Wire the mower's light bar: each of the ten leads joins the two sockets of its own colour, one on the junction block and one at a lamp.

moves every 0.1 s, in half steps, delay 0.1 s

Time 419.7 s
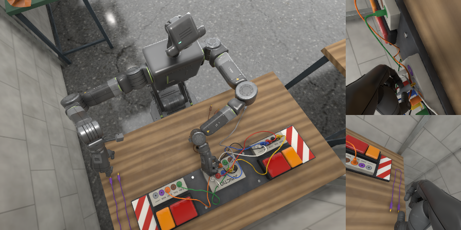C572 R423687257500600500501500400015t517526607i517568608m506543574r490540566l478539559e372678327 L551721249582547468541489591001t519465607i519442607m506454563r490456555l478458551e579673334

Le498494500
hold
hold
hold
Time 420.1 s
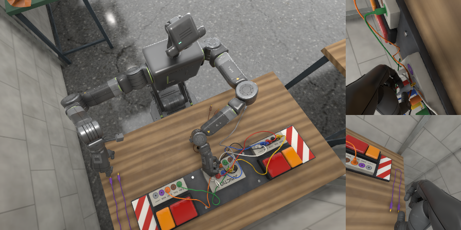C572 R423687257500600500501500400015t517526607i517568608m506543574r490540566l478539559e372678326 L551722249582547468541489591001t519465607i519442607m506454563r490456555l478458551e579672335

L502492502t500488493i503513492
L502486502
L502472502
L502462502
L502448502
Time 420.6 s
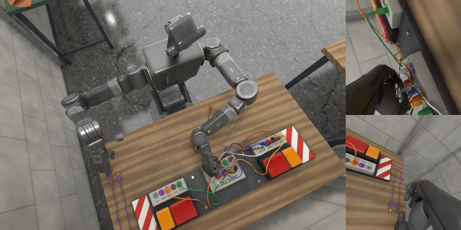C572 R423687257500600500501500400015t517526607i517568608m506543574r490540566l478539559e372678326 L551718249582547468541489590001t519465606i518442607m506454563r490456555l478458551e580670335

L500440502
L500430502
L502428502e497460510
L503450504
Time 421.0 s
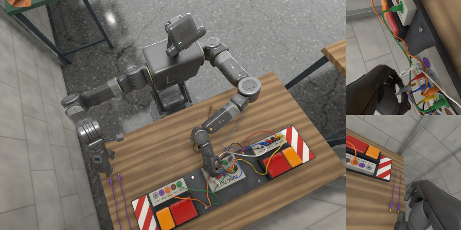C572 R423687257500600500501500400015t517526607i517568608m506543574r490540566l478539559e372678326 L551708249582547468541489590001t519465606i519442607m506454563r490456555l478458551e580665336

L501478504
hold
hold
hold
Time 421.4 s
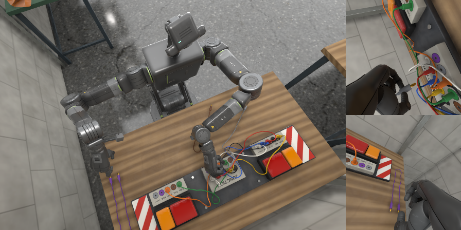C572 R423687257500600500501500400015t517526607i517568608m506543574r490540566l478539559e372678327 L551702249582547468541489590001t519465606i519442607m506454563r490456555l478458551e580661337

hold
B500495500
B500487500
B500476501
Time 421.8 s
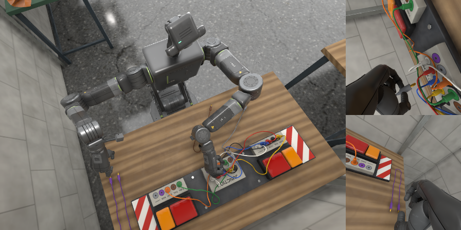C572 R423686257500600500501500400015t517526607i517568608m506543574r490540566l478539559e372678327 L551702249582547468541489591001t519465606i519442607m506454563r490456555l478458551e579661337

B500467501
B500458501
B500452501
B501447502
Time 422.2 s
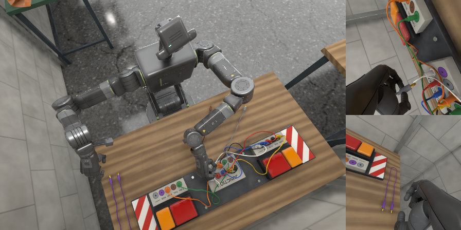C572 R409687251500600500501500400015t517526607i517568608m506543574r490540566l478539559e355678319 L537702243582547469541489591001t519465606i519442607m506454563r490456555l478458551e562661330

B501444502
B501441502
B500440502
B500441501
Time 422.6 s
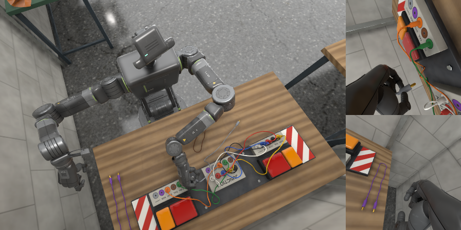C572 R391687242500600500502500400015t517526607i517568608m506543574r490540566l478539559e339678311 L519702234583547469540489591001t519465606i519442607m506454563r490456555l478458551e546661323

B500443501
B500448501
B500455502
B501462501
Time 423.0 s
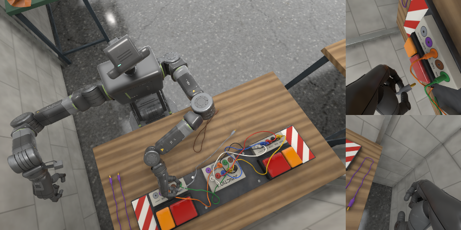C572 R369687232500600500502500400015t517526607i517568608m506543574r490540566l478539559e317678301 L497702225583547469540489591001t519465606i519442607m506454563r490456555l478458551e525661314

B501469501
B500479501
Lt500488494 B500489501
hold
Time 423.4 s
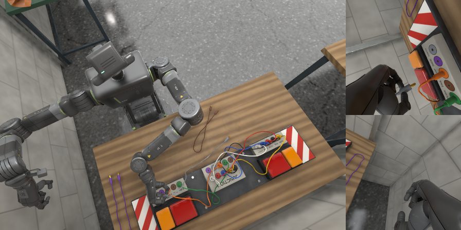C572 R356687225500600501502501400015t517526607i517568608m506543574r490540566l478539559e305677294 L485702219583547470540489591001t519465606i519442607m506454563r490456555l478458551e512661309

hold
hold
hold
hold
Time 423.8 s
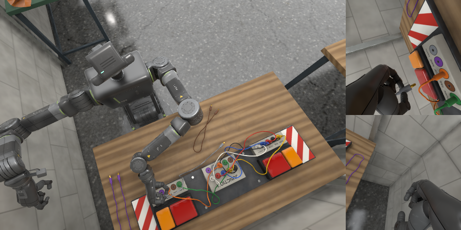C572 R358686226500600500502500400015t517526607i517568608m506543574r490540566l478539559e305678294 L486702220583547470540489591001t518465606i519442607m506454563r490456555l478458551e512661308

hold
hold
hold
hold
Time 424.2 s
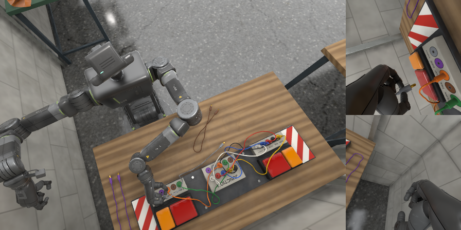C572 R357687226500600500502500400015t517526607i517568608m506543574r490540566l478539559e305678295 L485702219583547470540489591001t518465606i519442607m506454563r490456555l478458551e512661308

hold
hold
L484468498495500495500
L469448494487500490500
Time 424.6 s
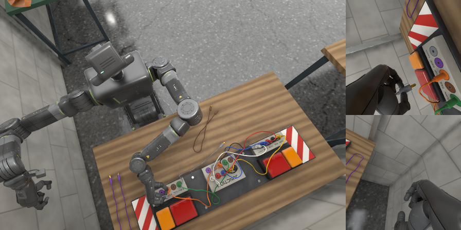C572 R357687226500600500502500400015t517526607i517568608m506543574r490540566l478539559e305678294 L485701219583547470540489591001t518465606i519442607m506454563r490456555l478458551e512661308

L447476489480500485500t500487493i503514490
L439530488476500483500t500489494i503513491e444548466
L449568489480500485500t501487493i503514490e458586466
L471580494487498490500t501487494e473600474
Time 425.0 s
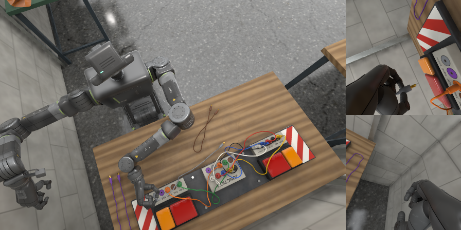C572 R356687226500600500502500400015t517526607i517568608m506543574r490540566l478539559e305678295 L474700216587533464539497592001t517465606i519442607m506454563r490456555l478458551e503663304

L490572499e488586486
L496560501t501489495i503513491e493570493
L500534502e496542497
L499512504
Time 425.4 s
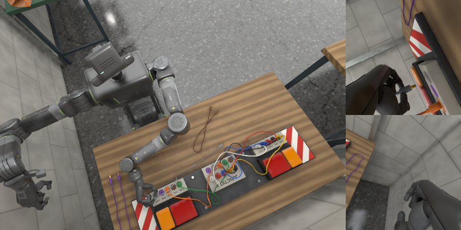C572 R357687226500600500502500400015t517526607i517568608m506543574r490540566l478539559e305678294 L471715215589529464538500593001t517465606i519442607m506454563r490456555l478458551e500682301

hold
hold
hold
hold
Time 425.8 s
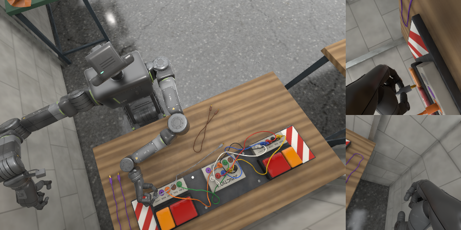C572 R357687226500600500502500400015t517526607i517568608m506543574r490540566l478539559e305678294 L471715215588529464538500593001t517465606i519442607m506454563r490456555l478458551e500683301

hold
L500506502496500501500
L498516502494500503500e496526499
L496522501494500503500e498536502
L496520501494500503500e496534501
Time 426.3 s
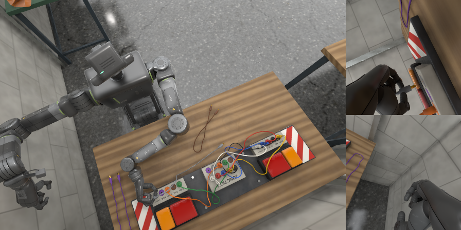C572 R357687226500600500502500400015t517526607i517568608m506543574r490540566l478539559e305678294 L471718215588530463538503592001t517465606i519442607m506454563r490456555l478458551e500687301

L498514502e496528501
L500506502e498522502
hold
hold
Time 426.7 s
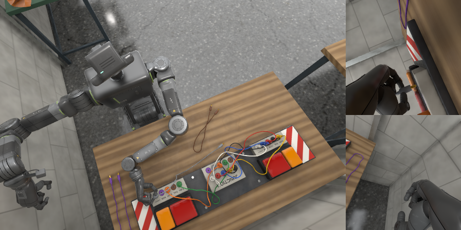C572 R357687226500600500502500400015t517526607i517568608m506543574r490540566l478539559e305678294 L470720215588529462538505592001t517465606i519442607m506454563r490456555l478458551e500691301

L502498502
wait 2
L499502504
L499508504e498520502
L499510504e498526502
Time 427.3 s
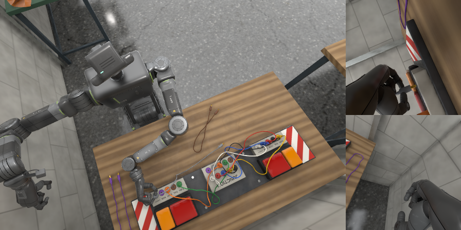C572 R357687226500600500502500400015t517526607i517568608m506543574r490540566l478539559e305678294 L470721215588529462538505592001t517465606i519442607m506454563r490456555l478458551e500691301

L502508502e497524504
L502504502t503488495
Lt503486493i503515489
Lt504483491i504518487
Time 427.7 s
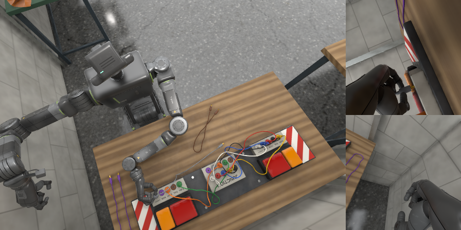C572 R357687226500600500502500400015t517526607i517568608m506543574r490540566l478539559e305677295 L470722215588529462538505592001t517465606i519442607m506454563r490456555l478458551e500695302

Lt504480489i505520485
Lt504478487i504522483
Lt505475484i506523480
L501504504498500500500t505474483i506524479
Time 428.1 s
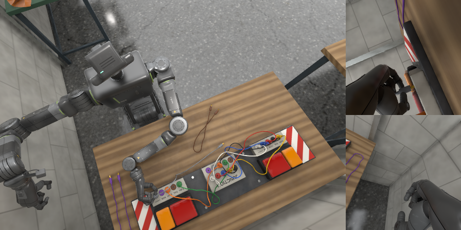C572 R357687226500600500502500400015t517526607i517568608m506543574r490540566l478539559e305677294 L470722215588529462538505592001t517464605i519442607m506454563r490456555l478458551e500696302

L501510504494500503500e502518502
L501514504491500507500e503530506
L502518502491502507500e503534508
L502516502489502507500e501530508
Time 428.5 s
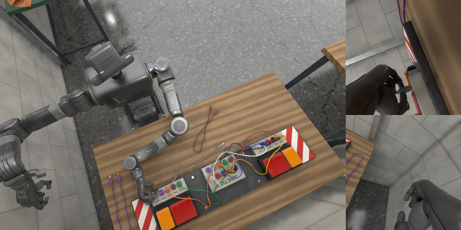C572 R357687226500600500502500400015t517526607i517568608m506543574r490540566l478539559e305678294 L471724215587530461538511592001t516464605i519442607m506454563r490456555l478458551e501698302

L499520504489500507500
L500524502491500507500
L502528502493502507500
L502528502493502505500t508475482i506524482e501532508
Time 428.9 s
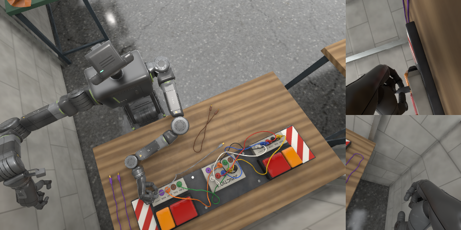C572 R357687226500600500502500400015t517526607i517568608m506543574r490540566l478539559e305677295 L470725215585531458537521590000t513463605i519442607m506454563r490456555l478458551e502703304

L502526502e497534508
L502518502502500502500e495524505
L502518502504500503500
L502518502503500504500
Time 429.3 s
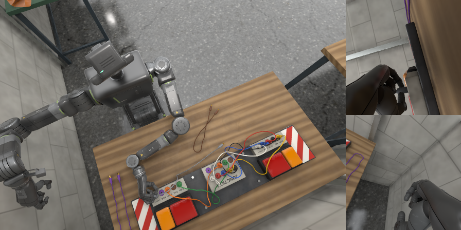C572 R357687226500600500502500400015t517526607i517568608m506543574r490540566l478539559e305678294 L471726215585532457537523590000t512462604i518442607m506454563r490456555l478458551e502707305

L502518502503502504500
L502514502508502501500
L500506502515500492500
L498498502518498484500
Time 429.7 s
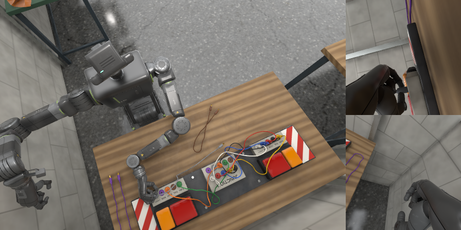C572 R357687226500600500502500400015t517526607i517568608m506543574r490540566l478539559e305678294 L471726215584534458537519591000t512462604i518442607m506454563r490456555l478458551e502706305

L498490502521498481500
L498486502516500484500
L498488502509500491500
L498492502500500498500
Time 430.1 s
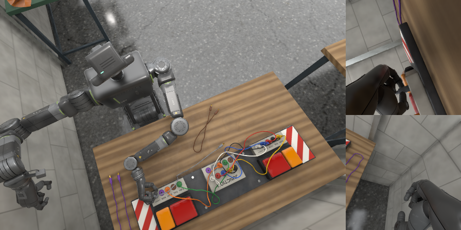C572 R357687225500600500502500400015t517526607i517568608m506543574r490540566l478539559e305678294 L471725215588530462538506592000t516463605i518442607m506454563r490456555l478458551e500704304

L499500504494500503500
L499506504491500505500
hold
Lt504477484i505522484
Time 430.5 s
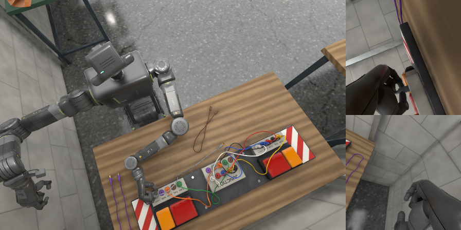C572 R357686226500600500502500400015t517526607i517568608m506543574r490540566l478539559e305678295 L470725215587529461538510592000t515463605i518442607m506454563r490456555l478458551e500704304

Lt506475481i506524481
Lt506475481
Lt505479486i505521486
Lt502491496i502509496
Lt500501500i500501500
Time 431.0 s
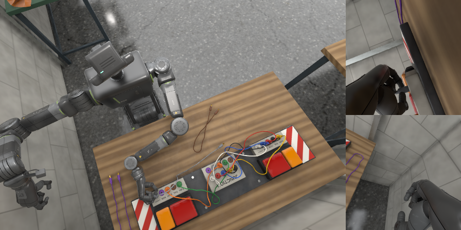C572 R357687226500600500502500400015t517526607i517568608m506543574r490540566l478539559e305678294 L470725215587530461538510592000t514463605i518442607m506454563r490456555l478458551e500705304

Lt500501500i500499500
L502504502500500500500t500501499i499498500
Lt501502499i500498499
Lt501505500i500496500m500500501r500501501l500500501
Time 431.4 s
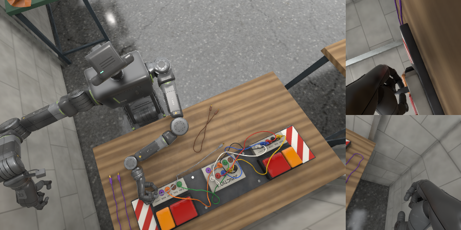C572 R357687226500600500502500400015t517526607i517568608m506543574r490540566l478539559e305678294 L470726215587530461538510592003t514466605i518439608m506454563r490456555l478458551e500705304

L502498502t502510502i499492500m500501505r500502504l500501504
Lt502508502m500502507l500501503
Lt502504500i499496500m500502508r500502506l501502505
Lm500500506r500501504l500500503
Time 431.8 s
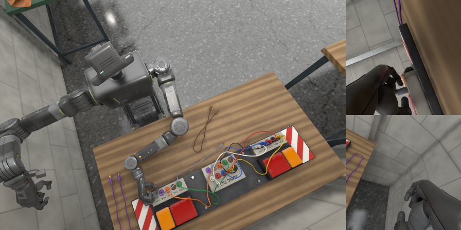C572 R357687226500600500502500400015t517526607i517568608m506543574r490540566l478539559e305678294 L470726215587530461538510592015t516475607i517432607m506457570r490459560l478460554e500705304

L499488504m500500504r500500504l500499503
L495476505r500500502l501500502
L487462508r500500502l501500501
L476454515m500500501r500500502l500501501
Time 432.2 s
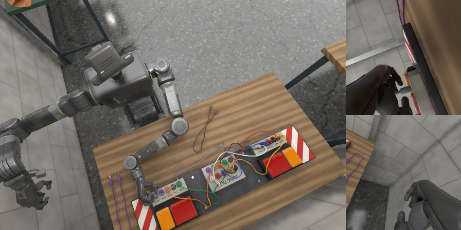C572 R357687226500600500502500400015t517526607i517568608m506543574r490540566l478539559e305678294 L469723216587530461538510592015t517475606i517432607m506457574r490459564l478460558e500704304

L457450523r500500502l500501501e476474487
L445452531
L479446534503500506500r500501501
L536440533506500513500l501500501e550454507
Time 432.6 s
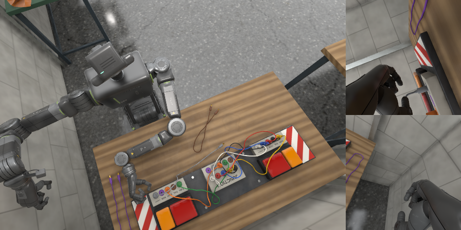C572 R357687226500600500502500400015t517526607i517568608m506543574r490540566l478539559e305678294 L460714220587530461538510592015t517475606i517432607m506457574r490459566l478461559e496700301

L584446535510500515500e588450520
L602460540510500517500e597470531
L605474542510498517500e597492541
L603478542510498515500e588506548
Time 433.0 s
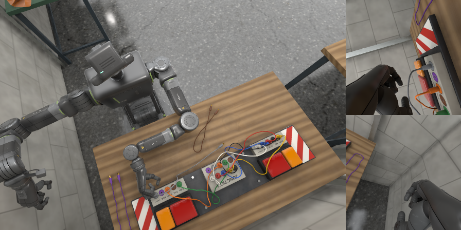C572 R357687226500600500502500400015t517526607i517568608m506543574r490540566l478539559e305677294 L477705228583542463537508592015t517475606i517432607m506457574r490460566l479461560e511692305

L601482544510498515500e583512555
L603486544510500515500
L605490542508500515500
L607492542508498515500
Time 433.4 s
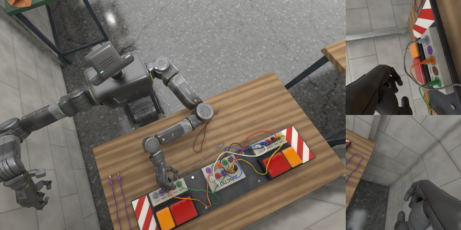C572 R357687226500600500502500400015t517526607i517568608m506543574r490540566l478539559e304677295 L500702238576555466537506593015t517475606i517432607m506457574r490460566l479461560e534694321

L607494542510498515500
L605496542510498515500
L603498542508498515500e558494580
L603498544506498513500
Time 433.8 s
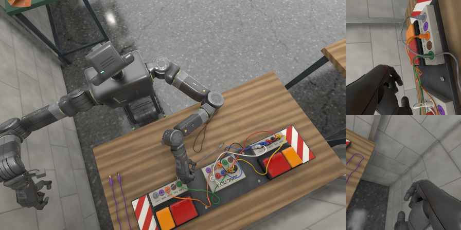C572 R357687226500600500502500400015t517526607i517568608m506543574r490540566l478539559e304678295 L519702245571564471535504594015t517475606i517432607m506457574r490460566l479461560e544695333

L605500544508500513500
L605504542508500515500
L607506542508498515500
L605508542508498513500
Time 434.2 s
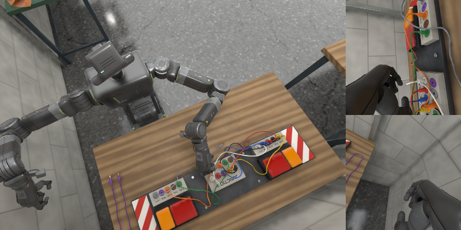C572 R357687226500600500502500400015t517526607i517568608m506543574r490540566l478539559e304678295 L540703254564572475534503594015t517475606i517432607m506457574r490460566l479461560e554694350

L603512542508498513500
L603516542506498515500
L599522541504500513500
L594530539505500509500e509494554
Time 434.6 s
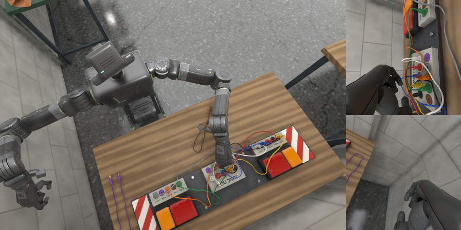C572 R357687226500600500502500400015t517526607i517568608m506543574r490540566l478539559e304678295 L561706263557580479533501594015t517475606i517432607m506457574r490460566l479461560e558693365

L575540530503500504500
L553544523502498502500
L526532514
L509512505
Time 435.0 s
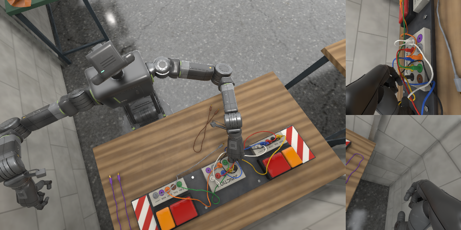C572 R357687226500600500502500400015t517526607i517568608m506543574r490540566l478539559e304678295 L575715269554582481533500594015t517475606i517432607m506457574r490460566l479461560e559693374

hold
hold
hold
hold
hold
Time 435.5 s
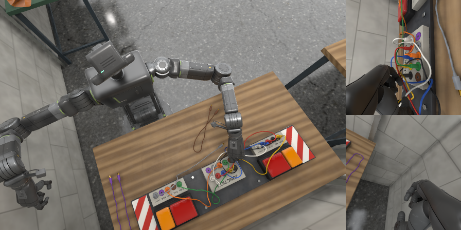C572 R357687226500600500502500400015t517526607i517568608m506543574r490540566l478539559e304678295 L575716269554582481533500595015t517475606i517432607m506457574r490460566l479461560e559694375

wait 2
L498510502
L498524502
L500532502
L500532502
L500530502
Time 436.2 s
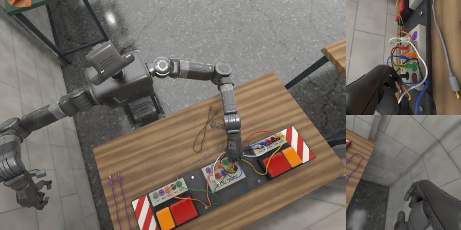C572 R357687226500600500502500400015t517526607i517568608m506543574r490540566l478539559e304678295 L575720269554582481533500595015t517475606i517432607m506457574r490460566l479461560e559695375

L498528502
L500516502
L500506502
hold
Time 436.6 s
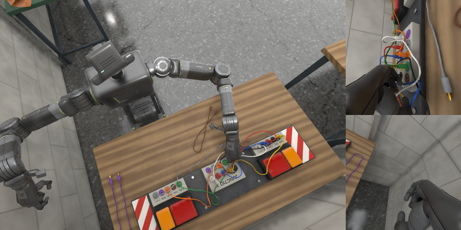C572 R357687226500600500502500400015t517526607i517568608m506543574r490540566l478539559e304678295 L575726269554582481533500595015t517475606i517432607m506456574r490460566l479461560e559697376

hold
Lt501495500i501505500
hold
hold
Li500505500
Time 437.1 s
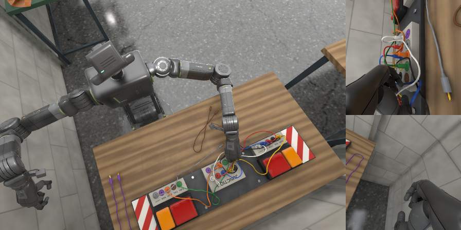C572 R357687226500600500502500400015t517526607i517568608m506543574r490540566l478539559e304678295 L575726269554582481533500595008t518470606i518436607m506456574r490460566l479461560e559697376

Lt500499500
Lt500498500i500505500
Lt500497500i501505500
Lt500496500i501505500
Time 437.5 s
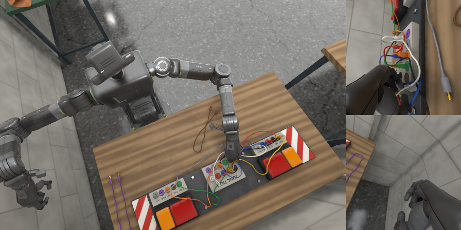C572 R357687226500600500502500400015t517526607i517568608m506543574r490540566l478539559e304678295 L575726269554582481533500595003t518468606i518442608m506456574r490460566l479461560e559697376

Li501505500
Lt500497500i500505500
Lt500497500i500505500
Lt500497500i501505499
